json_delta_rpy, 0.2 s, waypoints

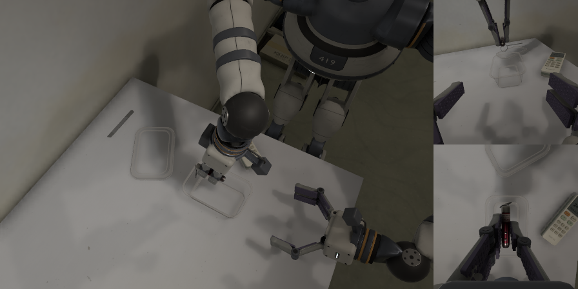R 521 -112 126, 0 -23 -97, -100 1 0, 13. L 523 57 89, -1 -97 -24, -99 4 -15, 120. Camera 805 33 743, -48 -23 -85, -47 88 2

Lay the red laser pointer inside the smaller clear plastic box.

{"right": {"position": {"x": 0.0, "y": 0.3, "z": -3.9}, "rotation": {"roll": 0.0, "pitch": 0.0, "yaw": 0.1}, "grip": 0.00}, "left": {"position": {"x": 0.0, "y": 0.0, "z": -0.2}}}
